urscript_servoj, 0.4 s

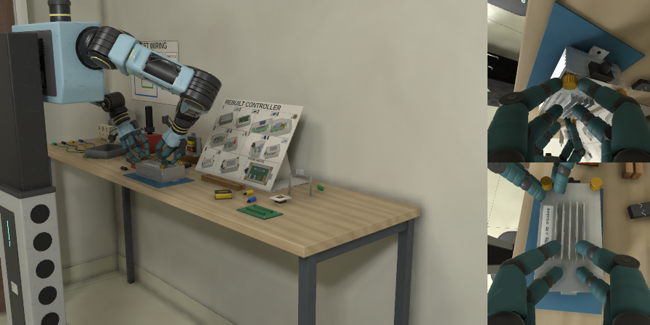R joints 54 50 -86 111 80 -46 53, 379 -48 78, -1 57 -82, 100 1 0, 16, tips 19 -16 131, 19 16 131, -19 17 131, -19 -15 131. L joints 55 55 -94 127 -133 47 102, 347 64 76, 19 -46 -87, 92 38 0, 16, tips 19 17 131, 19 -15 131, -19 -15 131, -19 13 131. Torso joints 810. Base. Camera -717 -1578 461, 68 70 -21, 72 -69 -1
servoj([0.9401, 0.8685, -1.5059, 1.9367, 1.3967, -0.8073, 0.9249]) # right
rq_move(219) # right
set_thumb([0.019, -0.016, 0.131]) # right
set_index([0.019, 0.016, 0.131]) # right
set_middle([-0.019, 0.017, 0.131]) # right
set_ring([-0.019, -0.015, 0.131]) # right
servoj([0.9537, 0.9630, -1.6411, 2.2116, -2.3214, 0.8252, 1.7863]) # left
rq_move(218) # left
set_thumb([0.019, 0.017, 0.131]) # left
set_index([0.019, -0.015, 0.131]) # left
set_middle([-0.019, -0.015, 0.131]) # left
set_ring([-0.019, 0.013, 0.131]) # left
set_torso([0.810])
set_base([0.000, 0.000, 0.0000])

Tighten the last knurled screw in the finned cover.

servoj([0.9274, 0.8599, -1.5119, 1.9162, 1.3952, -0.7921, 0.9094]) # right
set_middle([-0.019, 0.021, 0.133]) # right
set_ring([-0.019, -0.024, 0.135]) # right
servoj([0.9562, 0.9616, -1.6401, 2.2080, -2.3147, 0.8246, 1.7825]) # left
rq_move(215) # left
set_thumb([0.019, 0.018, 0.131]) # left
set_index([0.019, -0.016, 0.131]) # left
set_middle([-0.019, -0.010, 0.131]) # left
set_ring([-0.019, 0.007, 0.131]) # left
set_base([0.000, 0.000, 0.0003])
